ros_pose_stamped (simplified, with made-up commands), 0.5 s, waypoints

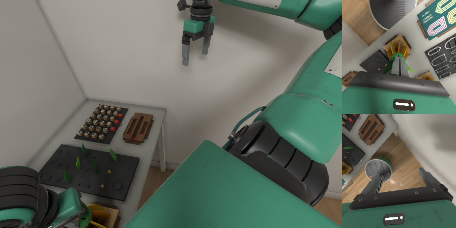R 410 -527 402, 0 0 -100, 0 -100 0, 110. L 333 50 200, 0 0 -100, 24 97 1, 2. Base. Camera 109 -62 655, 47 -52 -71, -74 -67 0
right_pose: {position: {x: 0.4099, y: -0.5270, z: 0.4023}, orientation: {x: -1.000, y: 0.000, z: 0.001, w: 0.001}}
right_gripper: {position: 0.1100}
left_pose: {position: {x: 0.3329, y: 0.0498, z: 0.1995}, orientation: {x: 0.121, y: 0.993, z: 0.002, w: 0.001}}
left_gripper: {position: 0.0018}
base: {forward: 0.0000, left: 0.0000, turn_left: 0.000}

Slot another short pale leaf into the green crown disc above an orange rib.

right_pose: {position: {x: 0.4101, y: -0.5270, z: 0.4023}, orientation: {x: -1.000, y: 0.000, z: 0.001, w: 0.000}}
left_pose: {position: {x: 0.3311, y: 0.0500, z: 0.1876}, orientation: {x: 0.121, y: 0.993, z: -0.002, w: 0.001}}
left_gripper: {position: 0.0002}
